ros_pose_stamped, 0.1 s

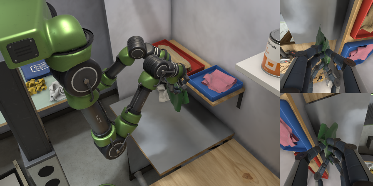R 517 -155 1245, 31 19 -93, -95 13 -29, 0, tips 0 -9 144, 12 8 146, -12 6 148. L 523 -82 1244, 28 -28 -92, 95 -5 30, 0, tips 0 6 145, 12 -11 146, -12 -7 149. Base. Camera -50 -884 1997, 35 68 -64, 86 -50 -7
right_pose: {position: {x: 0.5166, y: -0.1554, z: 1.2452}, orientation: {x: -0.657, y: 0.731, z: -0.037, w: 0.182}}
right_gripper: {position: 0.0000}
right_thumb: {thumb_x: 0.0000, thumb_y: -0.0088, thumb_z: 0.1441}
right_index: {index_x: 0.0115, index_y: 0.0083, index_z: 0.1458}
right_middle: {middle_x: -0.0115, middle_y: 0.0065, middle_z: 0.1479}
left_pose: {position: {x: 0.5235, y: -0.0819, z: 1.2443}, orientation: {x: 0.723, y: 0.661, z: 0.007, w: 0.202}}
left_gripper: {position: 0.0000}
left_thumb: {thumb_x: 0.0000, thumb_y: 0.0058, thumb_z: 0.1449}
left_index: {index_x: 0.0115, index_y: -0.0109, index_z: 0.1458}
left_middle: {middle_x: -0.0115, middle_y: -0.0071, middle_z: 0.1487}
base: {forward: 0.0000, left: 0.0000, turn_left: 0.000}

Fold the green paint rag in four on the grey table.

right_pose: {position: {x: 0.5109, y: -0.1384, z: 1.2013}, orientation: {x: -0.666, y: 0.726, z: -0.020, w: 0.169}}
right_thumb: {thumb_x: 0.0000, thumb_y: 0.0041, thumb_z: 0.1382}
right_index: {index_x: 0.0115, index_y: -0.0022, index_z: 0.1413}
right_middle: {middle_x: -0.0115, middle_y: -0.0090, middle_z: 0.1404}
left_pose: {position: {x: 0.5162, y: -0.0651, z: 1.2019}, orientation: {x: 0.714, y: 0.674, z: -0.003, w: 0.188}}
left_thumb: {thumb_x: 0.0000, thumb_y: -0.0017, thumb_z: 0.1414}
left_index: {index_x: 0.0115, index_y: -0.0074, index_z: 0.1443}
left_middle: {middle_x: -0.0115, middle_y: 0.0044, middle_z: 0.1432}
base: {forward: 0.0001, left: -0.0001, turn_left: 0.000}
